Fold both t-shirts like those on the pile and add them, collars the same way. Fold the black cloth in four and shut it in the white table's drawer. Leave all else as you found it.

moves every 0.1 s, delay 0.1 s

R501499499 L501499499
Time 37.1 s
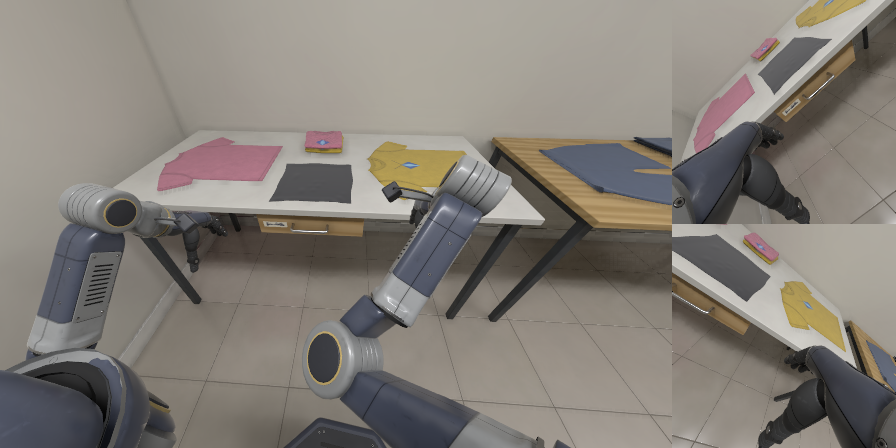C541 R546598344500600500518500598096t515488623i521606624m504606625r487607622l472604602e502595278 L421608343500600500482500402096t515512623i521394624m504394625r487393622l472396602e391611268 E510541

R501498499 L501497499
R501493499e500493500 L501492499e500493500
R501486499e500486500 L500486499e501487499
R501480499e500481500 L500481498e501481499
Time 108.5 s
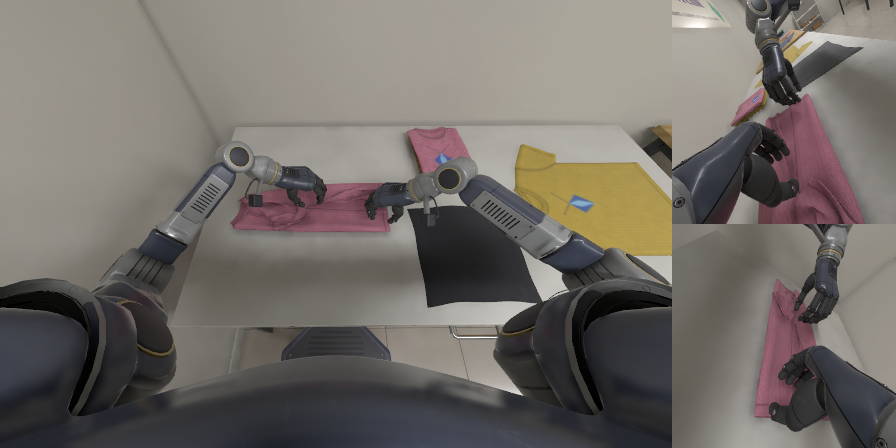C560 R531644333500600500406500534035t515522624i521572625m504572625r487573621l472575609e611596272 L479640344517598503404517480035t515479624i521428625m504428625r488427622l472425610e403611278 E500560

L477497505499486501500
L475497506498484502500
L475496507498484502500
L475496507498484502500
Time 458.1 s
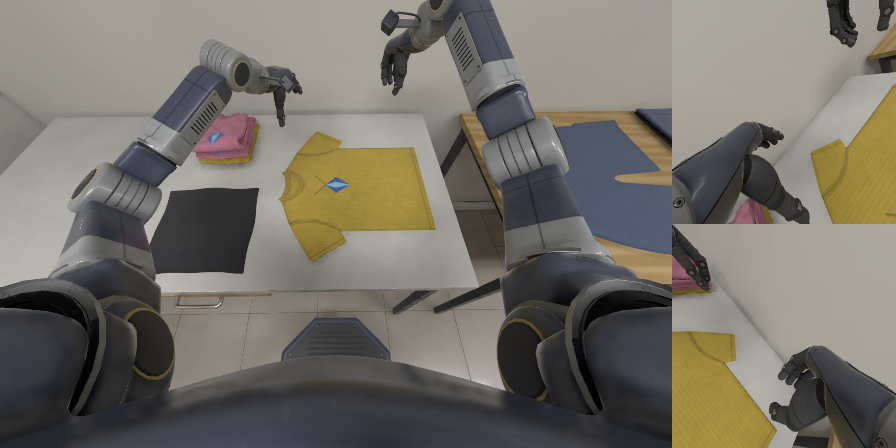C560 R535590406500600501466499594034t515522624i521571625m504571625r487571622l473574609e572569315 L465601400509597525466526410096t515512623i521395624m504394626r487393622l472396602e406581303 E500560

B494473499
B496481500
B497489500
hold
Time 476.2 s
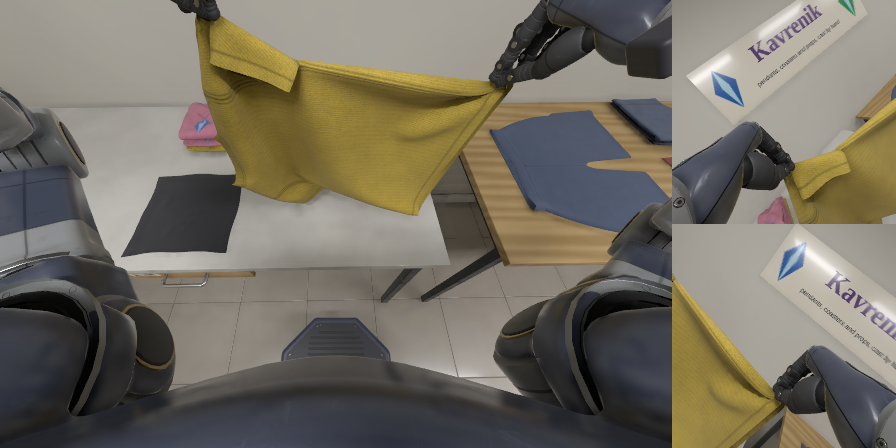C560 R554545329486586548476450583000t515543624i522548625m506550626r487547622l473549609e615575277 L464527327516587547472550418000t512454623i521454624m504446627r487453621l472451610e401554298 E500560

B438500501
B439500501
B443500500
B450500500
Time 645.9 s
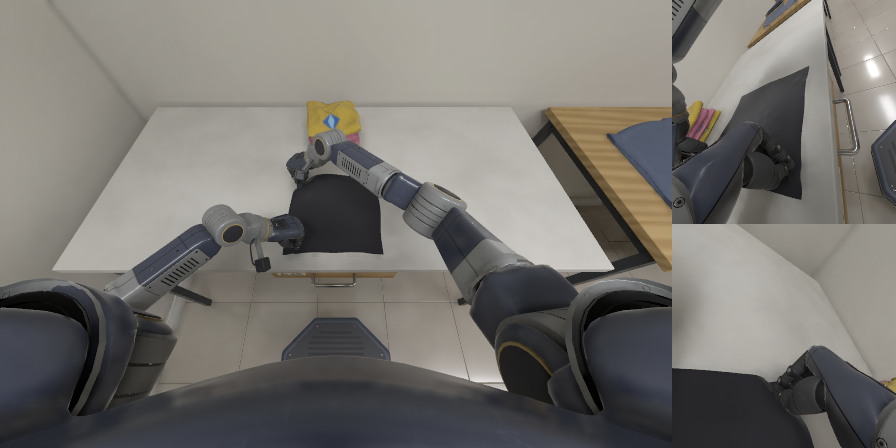C560 R468655375499600500415499553000t516542624i522550626m503546624r487547622l472549609e547598309 L469655316500600500416500446000t512452622i522453625m502452625r488453621l473451609e389608251 E500560

L499494498499500501500t504499498i500498499m501494500r499491501l498488501
L499494499499500501500t503520502i501484501m501480502r500481500l499482501
L499496499t503523503i501482500m501481501r500484500l500482500
L499498498500500501500t502521503i501484501m501488500r501491499
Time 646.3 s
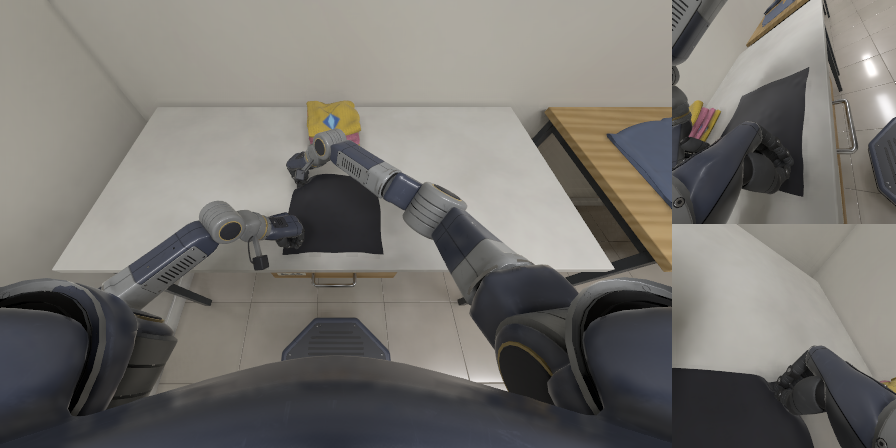C560 R468655375499600500415499553000t516543624i522550626m503546624r487547622l472549609e547598309 L468653315499600499416498446004t514461623i522443625m503440626r487440622l471437610e388607252 E500560

Li499491500m501494499r500493500l501494499
L499500498499500501500
L499500498
L499500498500501501500
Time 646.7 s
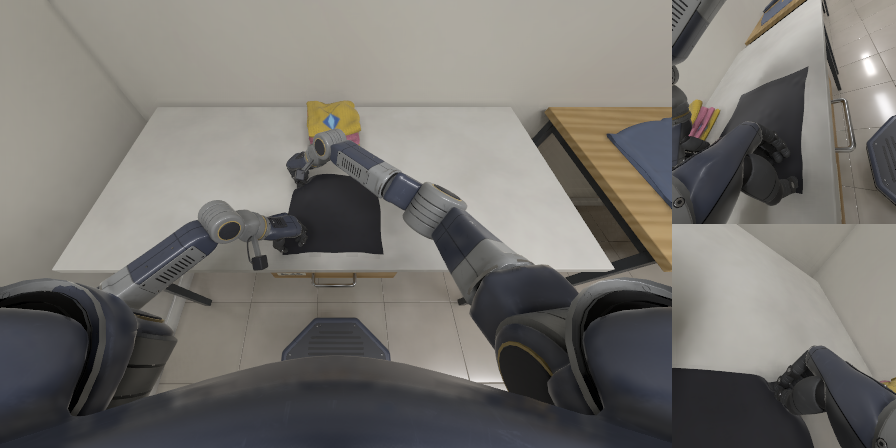C560 R468655375499600500415499553000t516543624i522550626m503546625r487547622l472549609e547598309 L467652314498600498416497446029t515475624i521431625m504431625r487431622l472428609e388607252 E500560

L498500498500501501500
L498501498499500501500
L500502499
L501503499
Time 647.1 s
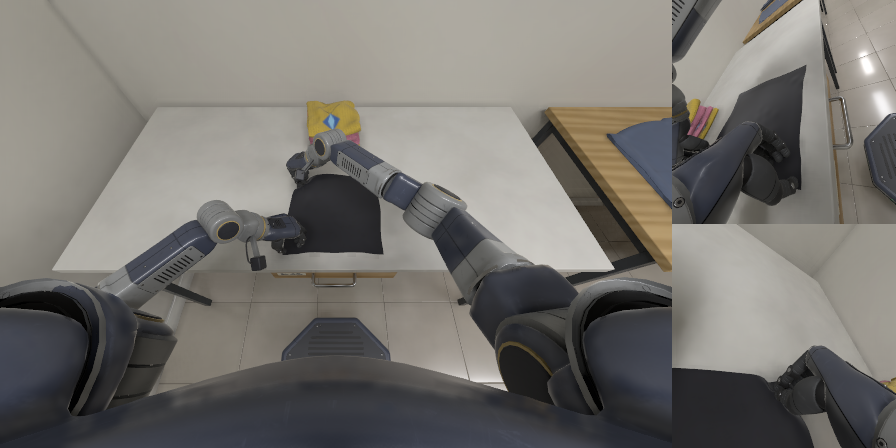C560 R468655375499600500415499553000t516543624i522550626m503546625r487547622l472549609e547598309 L466653314496600497415495447030t515475624i521431625m504430625r487430622l472428609e387606252 E500560

L501504499
L500504499
hold
L501501500
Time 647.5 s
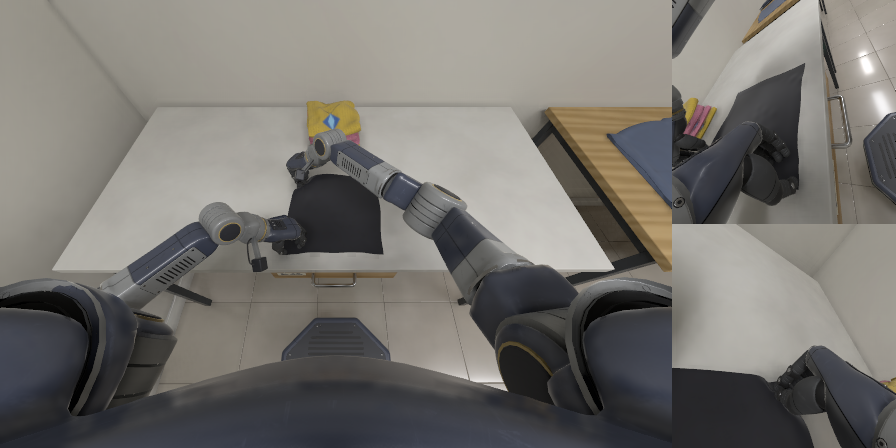C560 R468655375499600500415499553000t516543624i522550626m503546625r487547622l472549609e547598309 L466654314496600497415495447030t515475624i521430625m504430625r487430622l472428609e388607252 E500560

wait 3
L500501499i501500500
Rt504534482 L500502499
L500503499i501499500
hold
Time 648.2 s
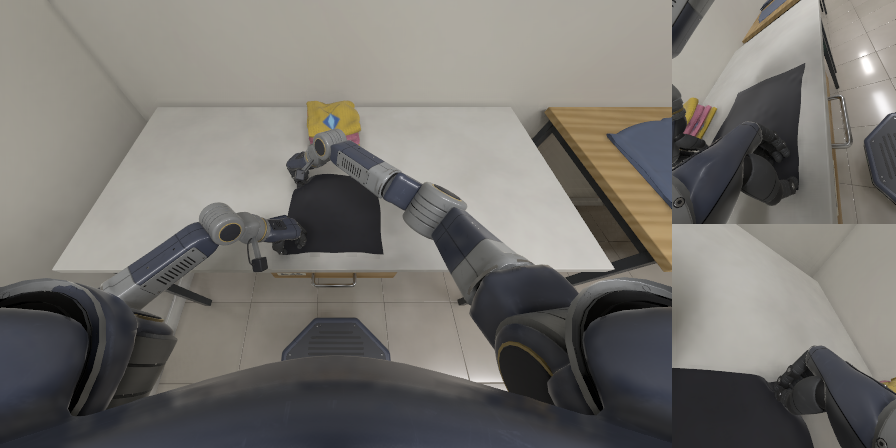C560 R468655375499600500415499553000t515543624i522551626m503546625r487547622l472549609e547598309 L466655314497600497415496447030t515476624i521431625m504430625r487430622l472428609e388607251 E500560

L500503499500500501500i500499501
hold
hold
hold
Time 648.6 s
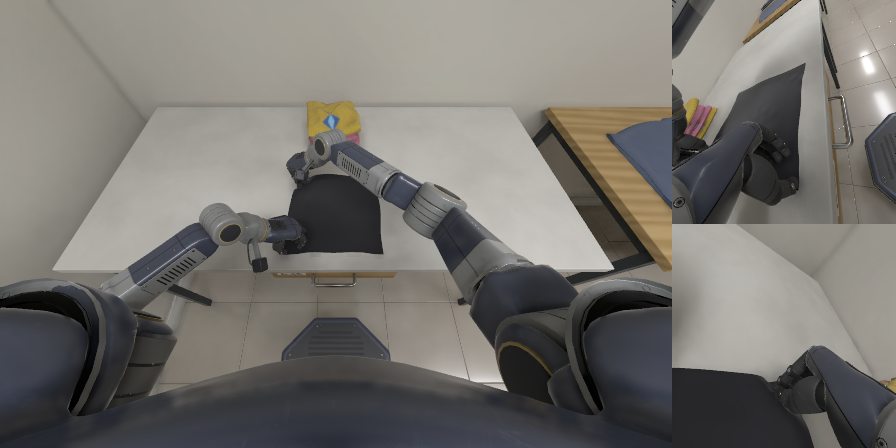C560 R468655375499600500415499553000t515543624i522551626m502546625r487547622l472549609e547598309 L466655314497600498415496447029t515476624i521432625m504431625r487430622l472428609e388607251 E500560

hold
L500503499500500500500i500498500
L499503499501500499500
L499503499501500499500i500497501
L500503499501500498500
L500503499501500498500
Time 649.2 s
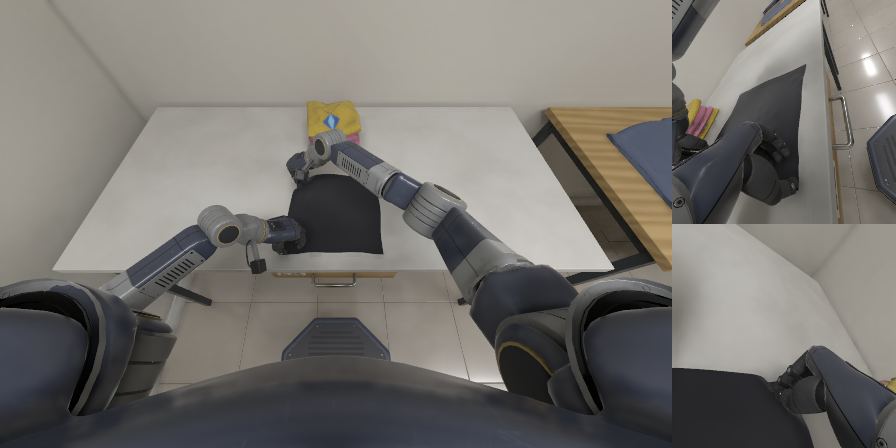C560 R468655375499600500415499553000t515543624i522551626m502546625r487547622l472549609e547598309 L466655314499600499415498447030t515476624i521431625m504430625r487430622l472428609e388607250 E500560

L499503499501500498500i500496501
L500503499501500498500
hold
hold
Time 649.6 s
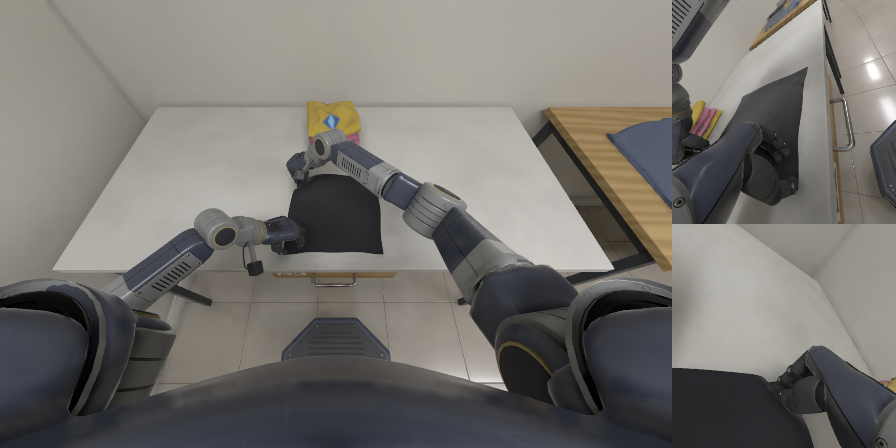C560 R468655375499600500415499553000t515543624i522551626m502546625r487547622l472549609e547598309 L466655314503600501416503447030t515475624i521429626m504430625r487430622l472428609e387607247 E500560

Lt501501500i499499499
Li499500499
hold
Li500501500
Lt501498500i501501500m500501500r500505500l500505500
Lt501493499i501503500m500502500
Lt502484496i500508498m500504498
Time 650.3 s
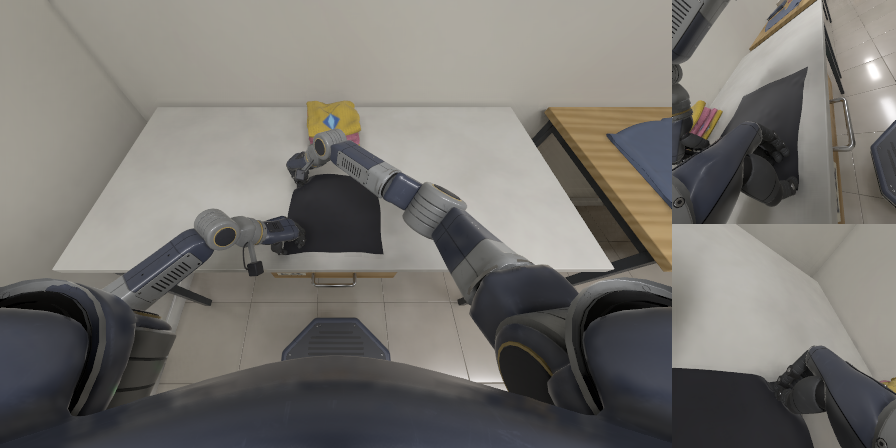C560 R468655375499600500415499553000t515543624i522551626m502546625r487547622l472549609e547598309 L466655314502600501415502447030t515475624i521430625m504431625r487433622l472431609e387607247 E500560

L502502500501500499500t503473491i499514496m500507497
L502502500t503471488i499517495m500509497r500502500l500502500
L502502500502500499500t502480491m500508498r500502500
L502502500t501487494i500510497m500506499r500503500l500503500
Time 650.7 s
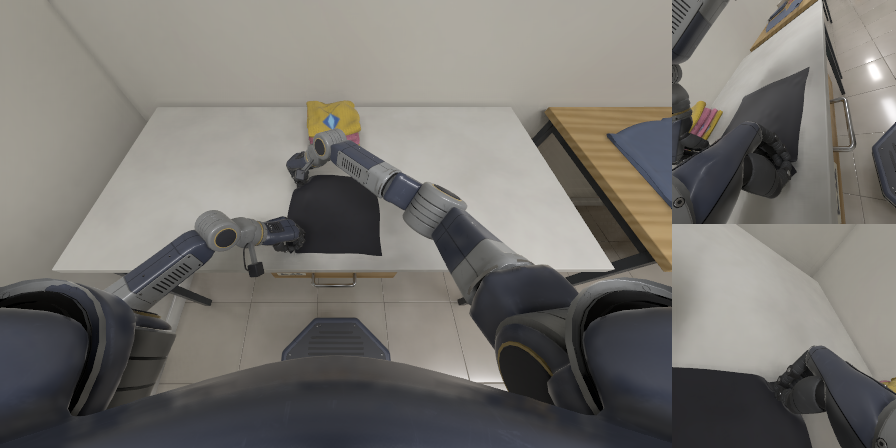C560 R468655375499600500415499553000t515543624i522551626m502546625r487547622l472549609e547598309 L467655314503600502416504447000t517453618i520440623m504439622r487436622l472434609e388607246 E500560

L502502500501500498500t502486494i500511497m500504500r500504500l500504500
L503503500t502485493i500513496m500504500r500504500l500504500
L503503500501500499500t502485493i500514496m500504500r500504500l500504500
L502503500501500499500t502484492r500503500l500503500
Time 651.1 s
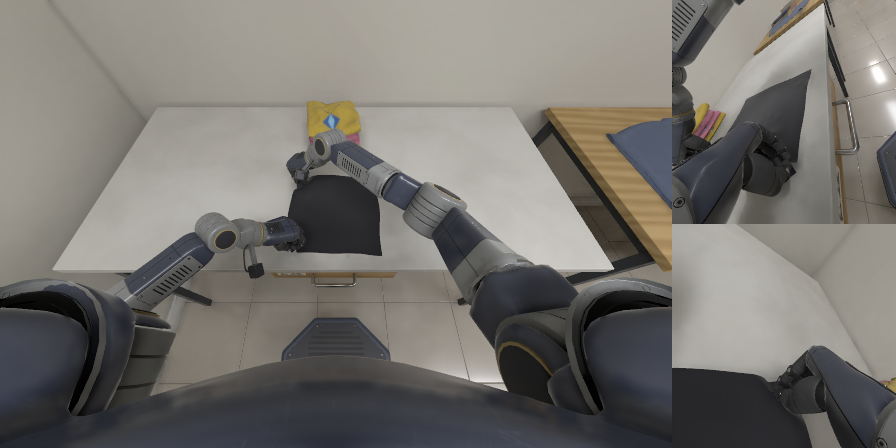C560 R468655375499600500415499553000t515543624i522551626m502546625r487547622l472549609e547598309 L468655315506600504416507447000t517452618i521440624m504445622r487440622l472438609e388608245 E500560

L501504500t502484492i499516495m500503500r500503500l500503500
L501504500500500500500t502483491i499516494m501503499r500503500l500503500
Li499517494
L500503499t503483491m500503499r500502500l501502500
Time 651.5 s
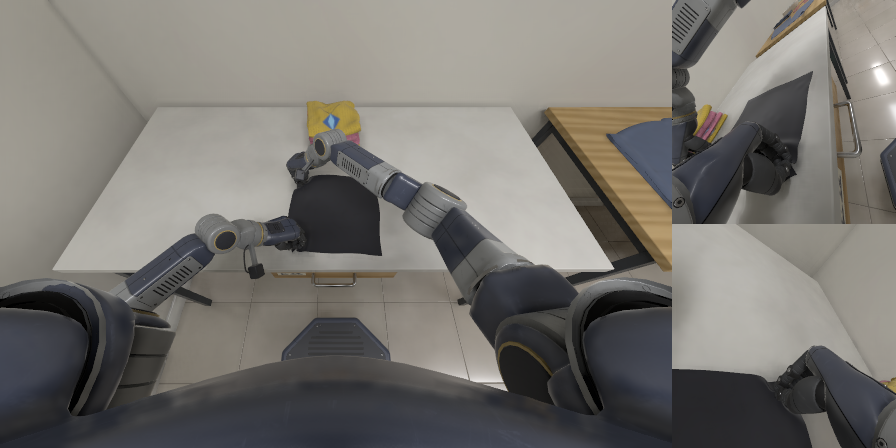C560 R468655375499600500415499553000t515543624i522551626m502546625r487547622l472549609e547598309 L468655315508600506416510446000t516450618i522441624m505448622r487445622l472443609e388608244 E500560

hold
Lt503483491i498517494m500503499r500501500
Lt503482491r500501500l500501500
Li498518493m500503499r500501500
L500504499t503481490r500502500l500502500
Li498519493m500504499
R503501498 L501501499
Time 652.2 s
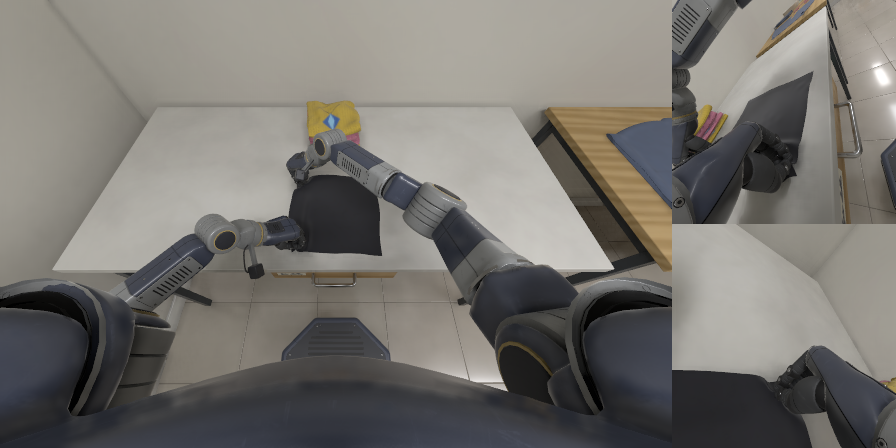C560 R468655375499600500415499553000t515543624i522551626m502546625r487547622l472549609e547598309 L468655315508600506416510446000t516450619i522441625m504449622r487447622l473445609e388608244 E500560

R505496498500500500500 L503496499499500502500t503481489
R506490499500500501500m503492495 L505491500499500503500t504480489i498520492m501504498r500501500l500501500
R505486500500500502500 L507487499499500503500
R506486499500500502500 L506486499499500503500i500520492l500501500
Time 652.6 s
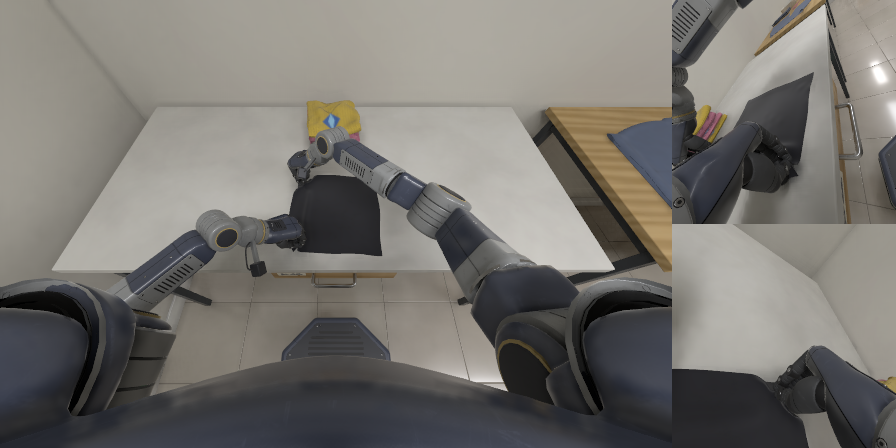C560 R470652374498600500415499553000t516544624i522551626m506548625r487547622l472549609e549598308 L469653315505600504416507446000t515450620i519442625m504450623r487448622l473446609e389608246 E500560

R505487498499500502500 L506486499500501503500t505479489r500501500
R508487500500500503500 L508487499500500503500l500501500
R513486500500500505500 L513487500499499503500m500505498r500501500
R517487500500500505500 L517486500499499504500l500501500
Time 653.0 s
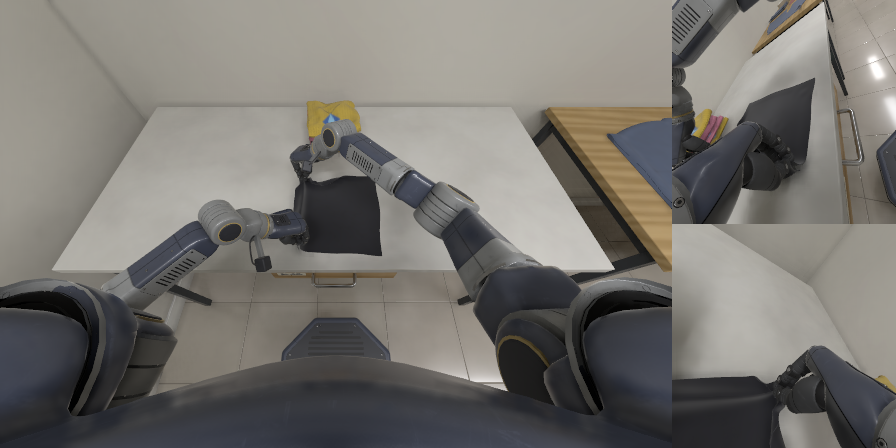C560 R472647375494600500415495552000t518544624i523552626m507548625r487547622l472549609e553598309 L472647315501600503416503446000t516446619i524443626m505449623r487449622l473447609e389608252 E500560

R518486500500500505500 L518486500499499505500r500501500
R518487499500500506500 L517486500500498505500i495518492l500501500
R517486499500499506500 L517487500500498504500i497512494
R518488500500500505500t501532482 L519488499500499504500t504488493i498511495
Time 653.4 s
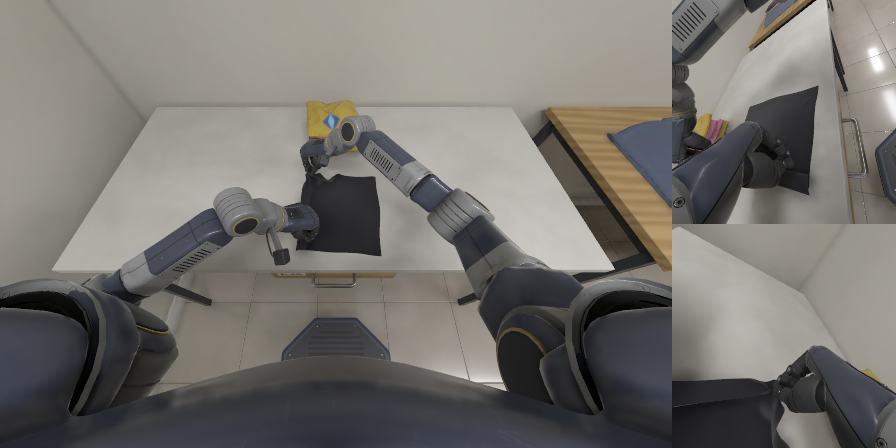C560 R479641375486599500416488553000t519545624i523552626m507545624r487547622l472549609e560601306 L479641315494600502417496444000t514441616i521451623m504449623r487450622l472448609e393609264 E500560

R520491499500500505500e516504494 L520491499499499505500m501506497
R514496499500500504500e511502496 L513496500
Lr500499500l500498500
L500500499i498512494
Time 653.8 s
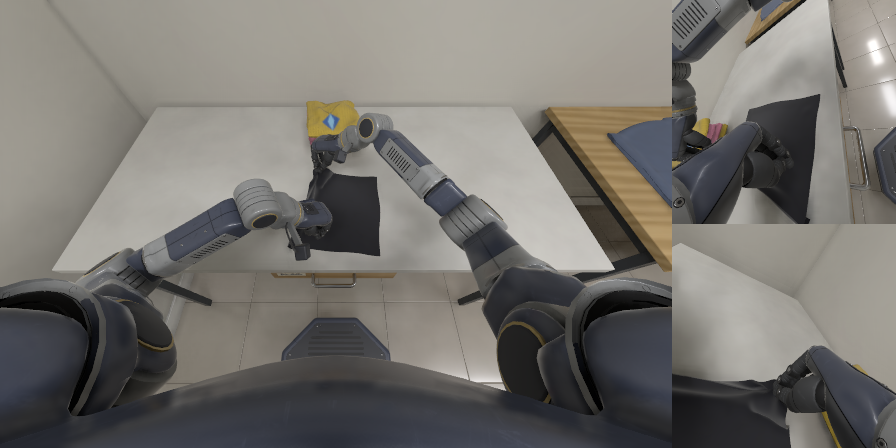C560 R485638375479598500417483553000t519545624i523552626m507545624r487547622l472549609e566603304 L485638316489599500418491443000t514441616i521450623m504449624r487450622l472448609e399609276 E500560

Lt504489492i499512495l500499500
Lt503496497i501508498m501504499
Lt502504501i501503501m501502500
Lt499511504i499497502m500499501
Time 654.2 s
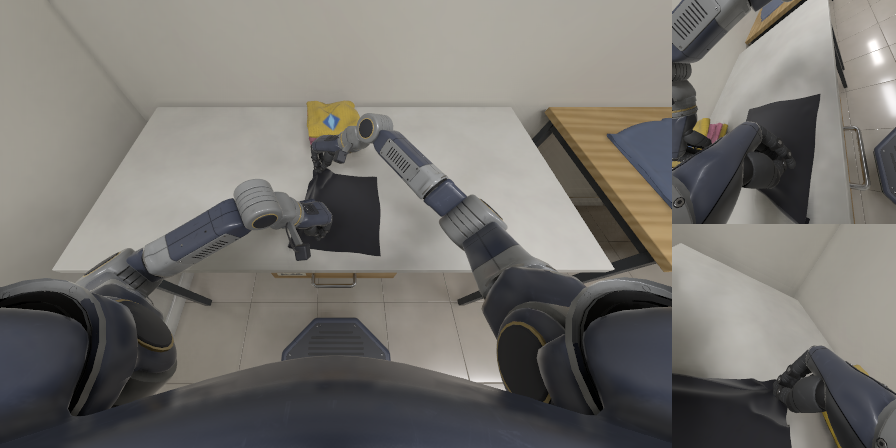C560 R485638375480598500417483553000t519545624i523552626m507545624r487547622l472549609e567603304 L485638316489599501418491443000t515442616i524452624m504450624r487449622l472447609e400609276 E500560

Lt498514505i499496502m499498501
hold
Lt498513504i501497501
L498500499500501500500i502496501r500499500l500499500
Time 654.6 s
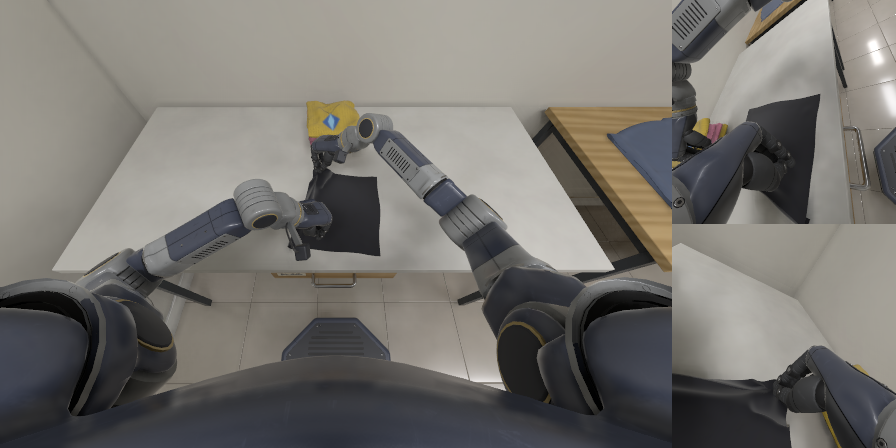C560 R485638375480598500417483553000t519545624i523552626m507545624r487547622l472549609e567603304 L485638316489599501418491443000t514445617i523450625m503450624r487449622l472447609e399609276 E500560

L493501501500504499500t498518504i502491502m499493502r500494500l499494500
L488502502500507497500t497526505i503486504m499487503r500489500l499490500
L485502502500508497500t497529505i502481504m499482503r500486500l500488500
L485502502499508497500t499519503i500488502m501487501r501492499l500491500
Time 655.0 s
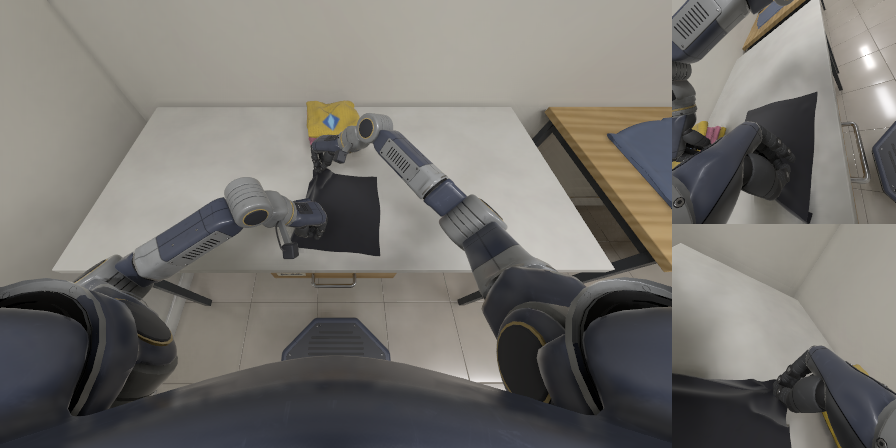C560 R485638375480598500417483553000t519545624i523552626m507545624r487547622l472549609e567603304 L481639316492600501414494449007t512462620i526439628m502442626r487442622l471440609e396608272 E500560

L485502502499508497500i498494499m501494499r500493500l501492500
L485502502500508497500t502502501m501498499
L486502502500509497500t502500501i498499498
L486502502499509497500i498500499
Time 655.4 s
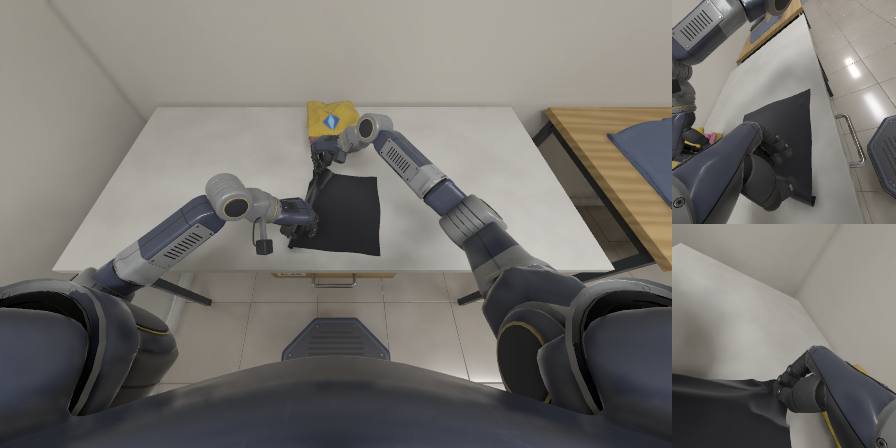C560 R485638375480598500417483553000t519545624i523552626m507545624r487547622l472549609e567603304 L475640318497600501408497461027t513475622i524432628m503433626r487433622l472430609e391606266 E500560

L485502502499508497500t501500501
L486503502500507498500t501500501i499501499
L491506501500505499500
L496508500500504500500
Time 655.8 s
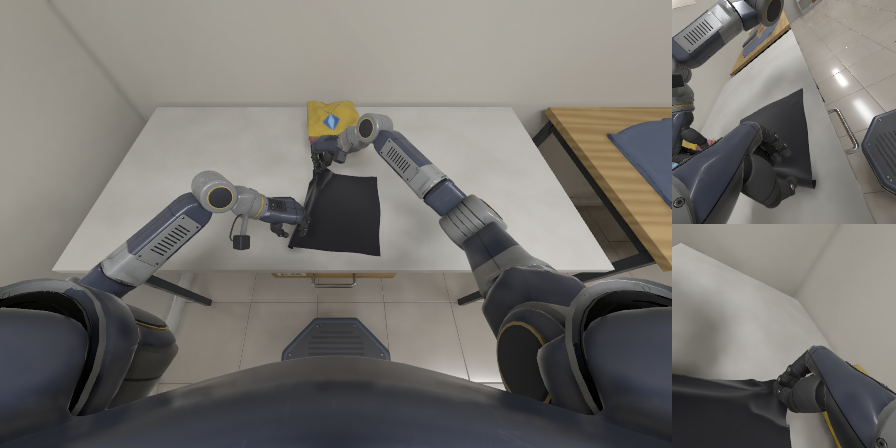C560 R485638375480598500417483553000t519545624i523552626m507545624r487547622l472549609e567603304 L469641319501600501404501472027t514475623i522432626m503433626r487432622l473430609e389605261 E500560

L497509500500504500500t501499501i499500499
L497509500500504500500
L497509500500503500500
L497508500500503500500
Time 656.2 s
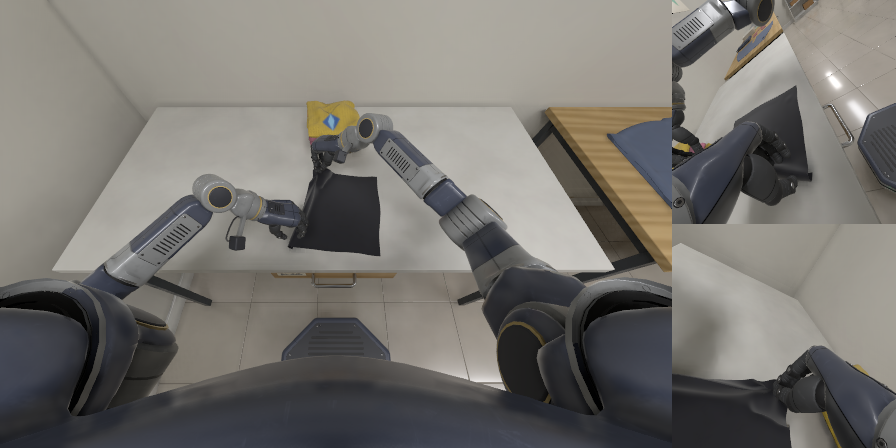C560 R485638375480598500417483553000t519545624i523552626m507545624r487547622l472549609e567603304 L467645319501600501403501478026t515474624i521433625m503432626r487432622l473430609e389606260 E500560

L497508500500503500500
L498507499500503500500e499498502
L499504499
hold
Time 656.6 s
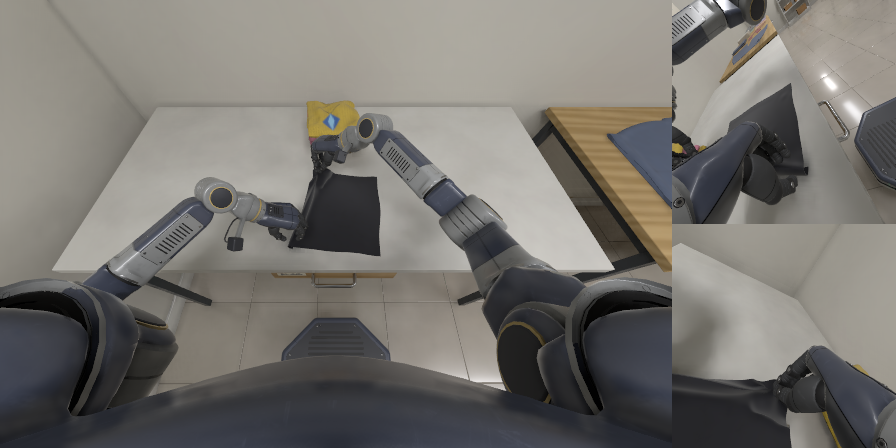C560 R485638375480598500417483553000t519545624i523552626m507545624r487547622l472549609e567603304 L466649319501600500402501482026t515474624i521433625m503432626r487432622l473430609e389606260 E500560

hold
L501503499
L501506499
L500507498
L500507498
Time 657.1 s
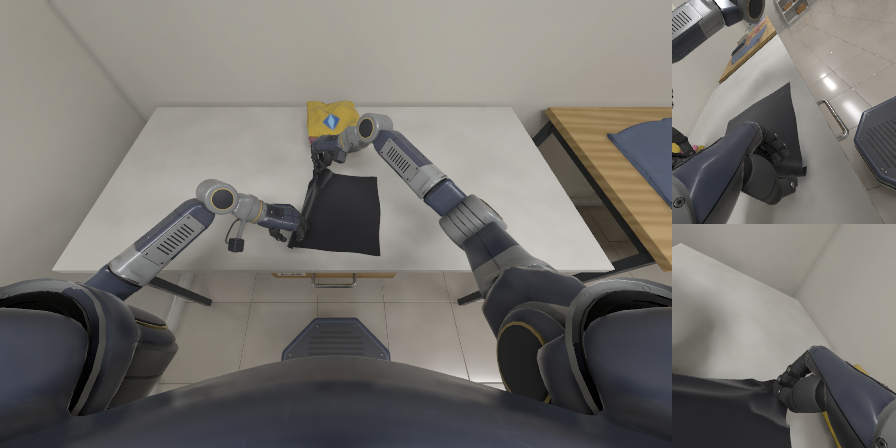C560 R485638375480598500417483553000t519545624i523552626m507545624r487547622l472549609e567603304 L466650319501600500402501482026t515474624i521433625m503432626r487432622l473430609e389606260 E500560

L501507498
L501507499
L500504499
hold
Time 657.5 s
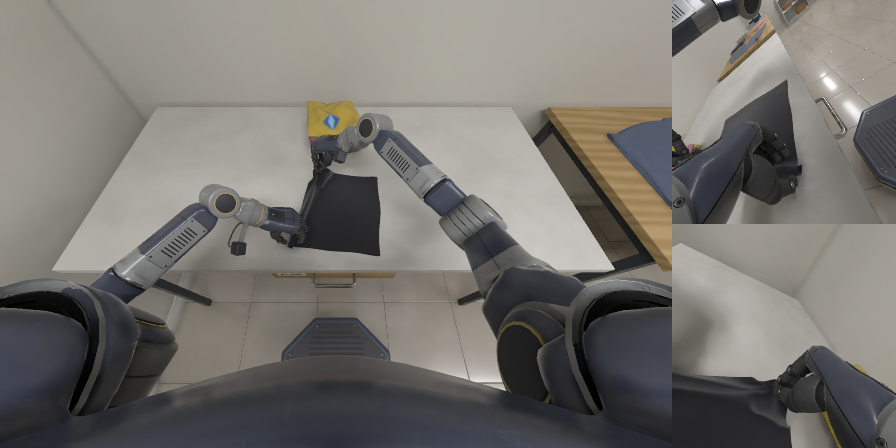C560 R485638375480598500417483553000t519545624i523552626m507545624r487547622l472549609e567603304 L466654319501600500402501482026t515474624i521433625m503432626r487432622l473430609e390608258 E500560

hold
hold
L501500499
L501501499
L501502499
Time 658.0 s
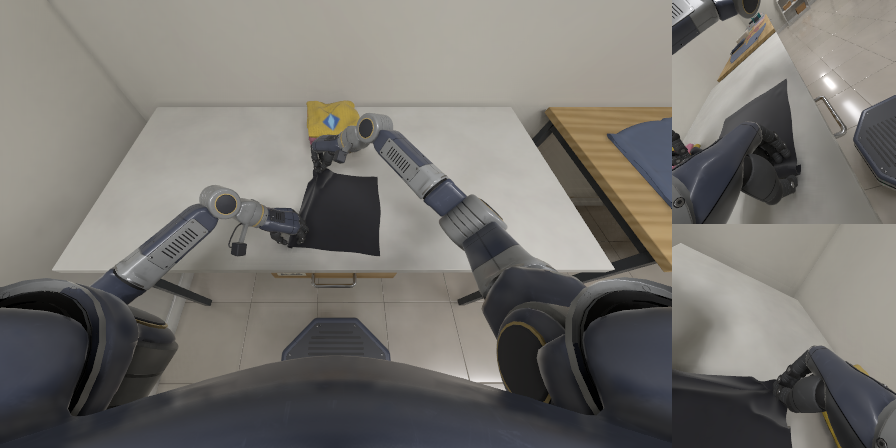C560 R485638375480598500417483553000t519545624i523552626m507545624r487547622l472549609e567603304 L466654319501600500402501482026t515474624i521433625m503433626r487432622l473430609e390608258 E500560

L501503499
hold
L500503499
Lm501500500
hold
Li500500501
